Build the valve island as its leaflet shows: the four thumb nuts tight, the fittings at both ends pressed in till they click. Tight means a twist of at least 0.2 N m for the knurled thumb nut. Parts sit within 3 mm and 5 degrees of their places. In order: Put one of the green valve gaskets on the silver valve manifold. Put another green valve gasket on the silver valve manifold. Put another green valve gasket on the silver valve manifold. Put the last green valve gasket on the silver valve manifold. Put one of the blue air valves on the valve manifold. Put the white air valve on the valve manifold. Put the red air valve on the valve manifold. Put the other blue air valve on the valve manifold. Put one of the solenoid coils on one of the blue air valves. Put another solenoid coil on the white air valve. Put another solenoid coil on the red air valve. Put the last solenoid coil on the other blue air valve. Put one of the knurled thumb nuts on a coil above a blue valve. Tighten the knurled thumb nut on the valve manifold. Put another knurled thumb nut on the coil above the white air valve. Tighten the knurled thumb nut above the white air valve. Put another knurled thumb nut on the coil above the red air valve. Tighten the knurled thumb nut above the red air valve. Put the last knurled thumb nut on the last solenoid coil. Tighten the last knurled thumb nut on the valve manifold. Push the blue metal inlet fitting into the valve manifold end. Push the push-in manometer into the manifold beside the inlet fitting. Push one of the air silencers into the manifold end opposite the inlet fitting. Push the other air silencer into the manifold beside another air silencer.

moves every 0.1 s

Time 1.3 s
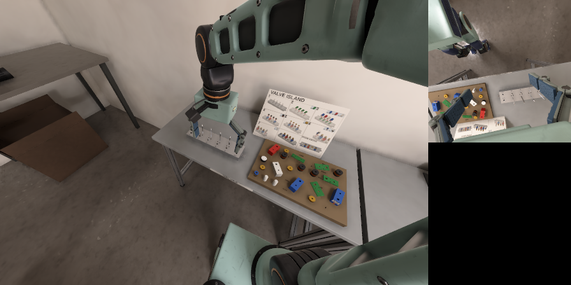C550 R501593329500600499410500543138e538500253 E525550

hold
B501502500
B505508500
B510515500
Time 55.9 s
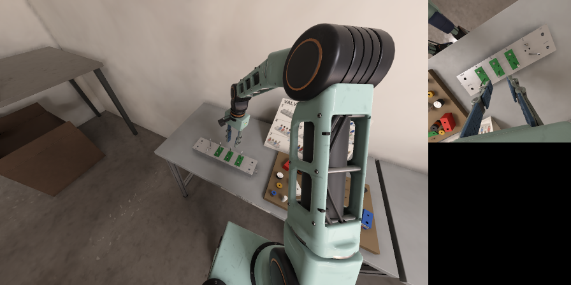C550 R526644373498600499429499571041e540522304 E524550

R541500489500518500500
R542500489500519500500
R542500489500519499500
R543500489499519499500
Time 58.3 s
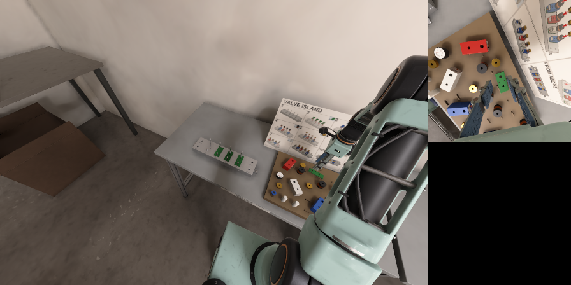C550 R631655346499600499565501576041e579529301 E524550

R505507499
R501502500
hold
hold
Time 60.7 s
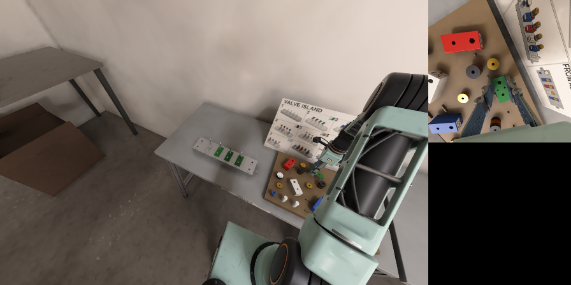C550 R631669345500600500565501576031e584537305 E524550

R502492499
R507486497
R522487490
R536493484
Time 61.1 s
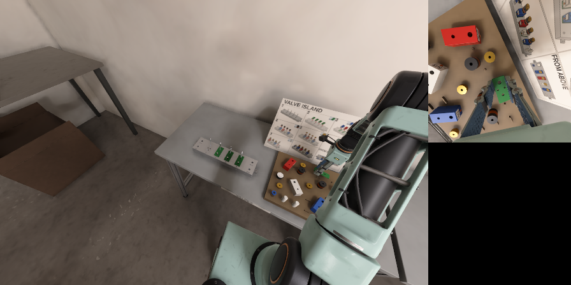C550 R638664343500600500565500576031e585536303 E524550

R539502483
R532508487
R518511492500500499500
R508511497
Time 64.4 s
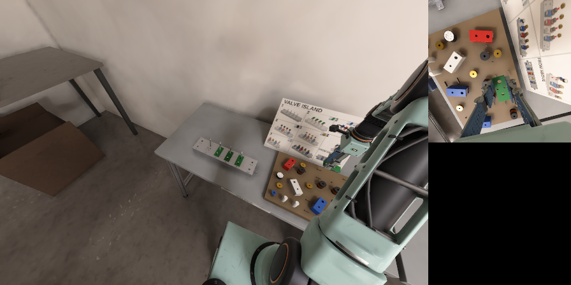C550 R632644342500600500549500587031e579525295 E524550

R447497514500483500500
R446499515500483501500
R446500515500482501500
R447500514500483500500
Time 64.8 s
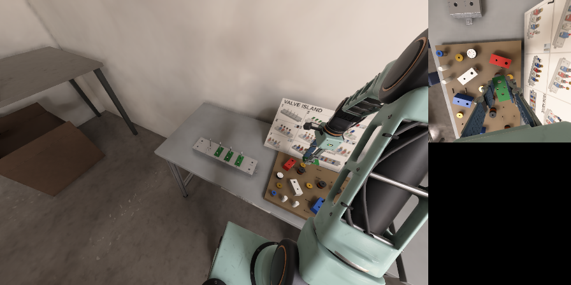C550 R612643348500600500528500596031e569519294 E524550

R445500514500483501500
R447500515500483501500
R447500515500483501500e485496500
R446500515500483500500e485497500
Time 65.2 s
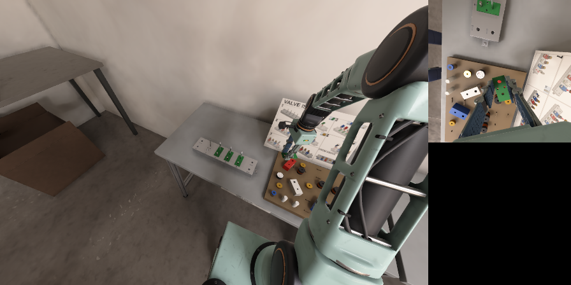C550 R586643355500600500500500600031e560516293 E524550

R446500514500483500500
R446500514500483501500
R447500515500483501500
R447500515500483501500
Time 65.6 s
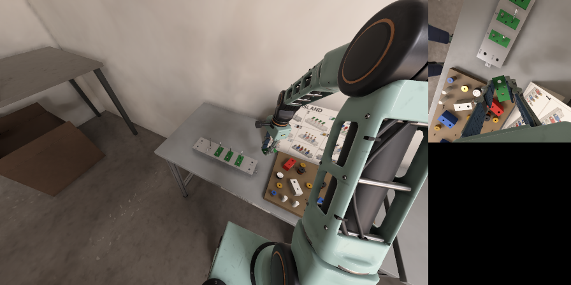C550 R562643361500600500474500597031e553515295 E524550

R446500514500483500500
R447500514500483500500
R446500514500483500500
R447500514500483501500
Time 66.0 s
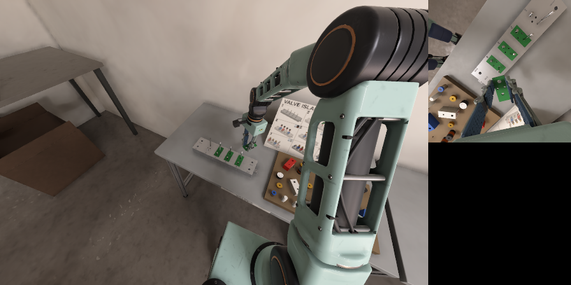C550 R539643367500600499450501587031e545517299 E524550

R446500515501483501500
R448500514501483500500
R446500514500483500500
R446500514500483501500
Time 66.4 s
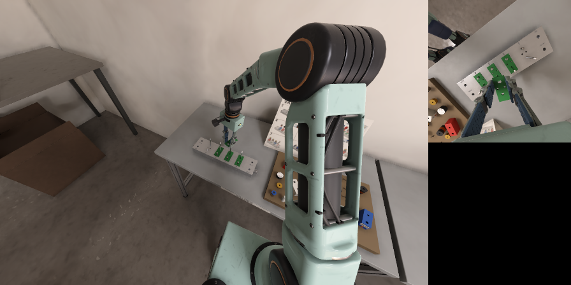C550 R516643373500600499429501571031e537522304 E524550

R447500514500483501500
R448500514501483501500
R453501513501485500500
R461503510501488500500
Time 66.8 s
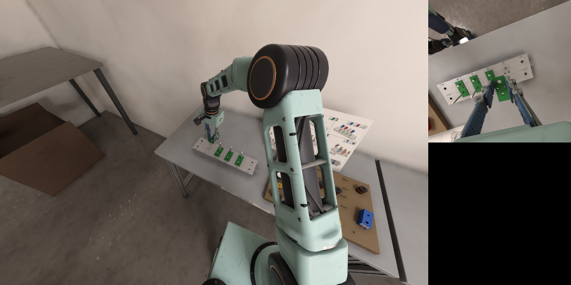C550 R495644379500600500415500552031e528528309 E524550

R476506507500493500500
R490508503500497501500
R497507501
hold
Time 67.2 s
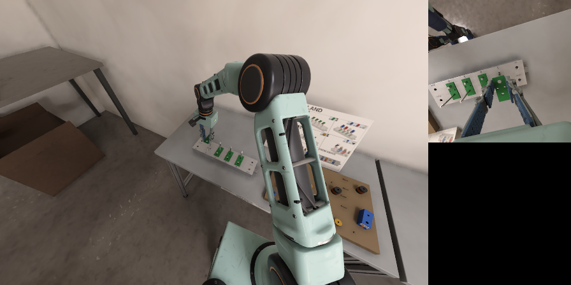C550 R490646380500600499412500548031e525532312 E524550

hold
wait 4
R500503500500499499500
R500506500
R500508500
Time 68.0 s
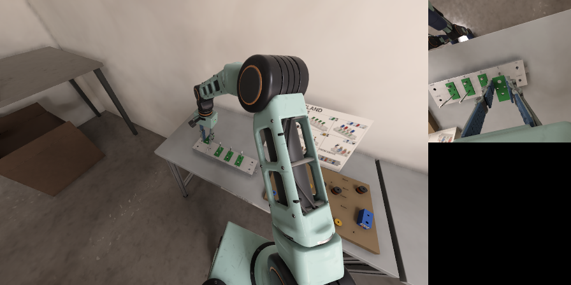C550 R490648380500600500412500547031e524533313 E524550

R500507500
R500504500
hold
hold
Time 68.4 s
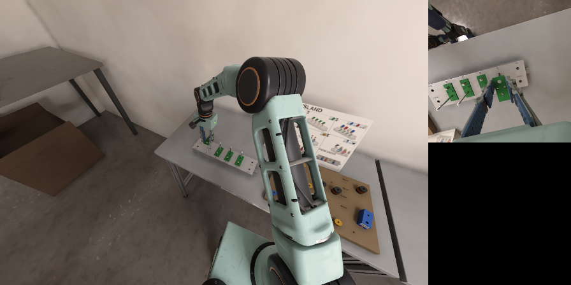C550 R490650380500600500412501548031e524534313 E524550

R500507500
R500514500
R500519500
R500519500
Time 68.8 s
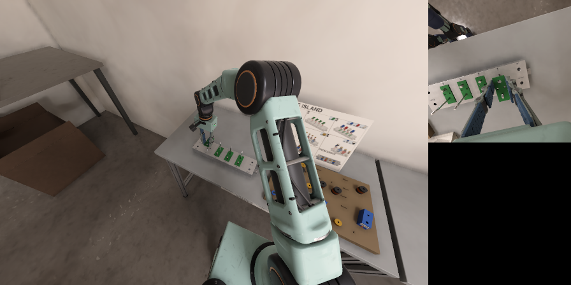C550 R490655380500600499412501548031e523536315 E524550

R500518500
R500517500
R500514500
R500510500
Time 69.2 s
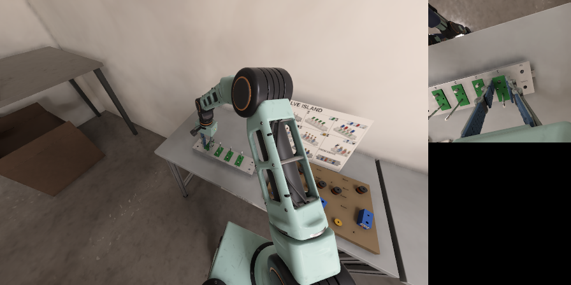C550 R490662380500600499412501548031e522540317 E524550

R500509500
R500510499
R500509500
R500507500
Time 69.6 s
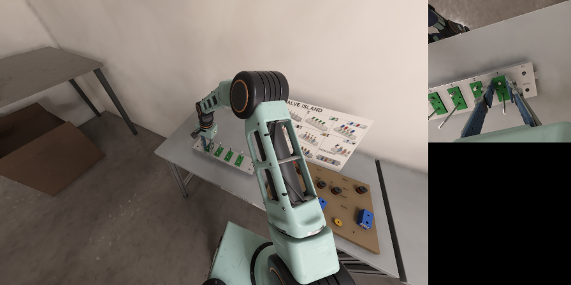C550 R490666380500600499412501548031e522542318 E524550

R500504500
hold
hold
R500500500500500500514
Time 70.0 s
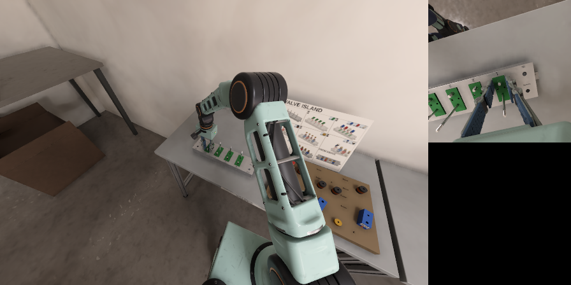C550 R490667380500600500412500548031e522542319 E524550

R500500500500500500510
hold
hold
hold
hold
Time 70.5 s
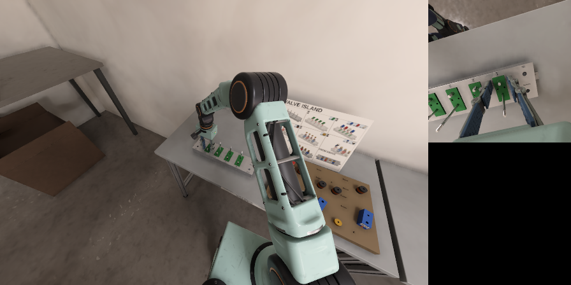C550 R490667380500600500412500548041e522542319 E524550

R500490500
R500477500e507488494
R500461500
R502453499500499500500
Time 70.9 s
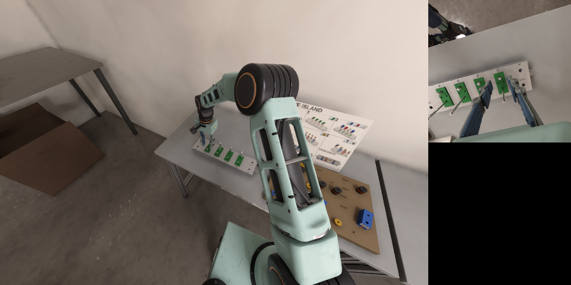C550 R490655380500600500412500547041e524537316 E524550

R510457494500493500500
R521468486500486500500
R534484479500478500500
R543495473499471500500
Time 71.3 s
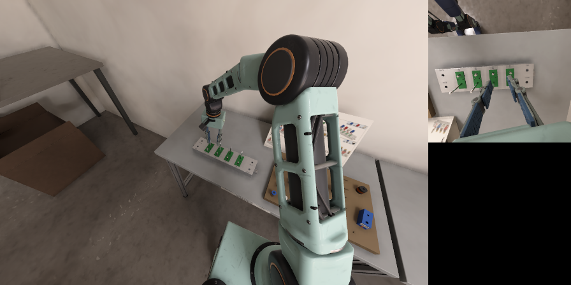C550 R502644373500600501403500523041e532526308 E524550

R548500471499468499500
R548500470500468499500
R548500469500468499500
R547500470499468499500
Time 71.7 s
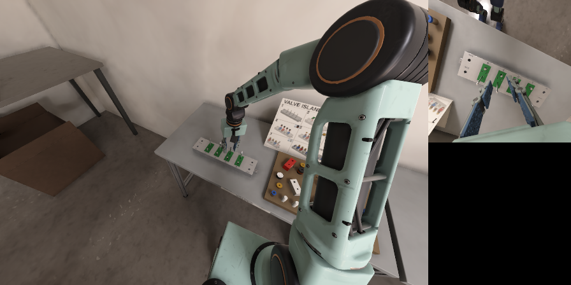C550 R522644360500600502403500475041e545517298 E524550

R547500471499468499500
R548500470499468499500
R548500470499468499500
R548500470499468500500
